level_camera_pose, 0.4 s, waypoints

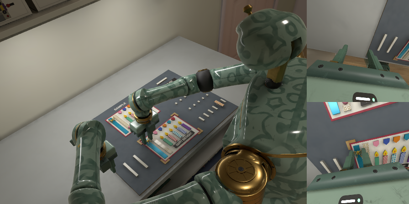R -97 863 726, 0 100 0, 72 0 69, 23. L -228 784 512, 0 100 0, 72 0 69, 60. Base. Camera 893, -6 67 74, 100 8 0
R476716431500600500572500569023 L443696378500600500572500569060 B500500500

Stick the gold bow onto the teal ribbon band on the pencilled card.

R476718431500600500572500569000
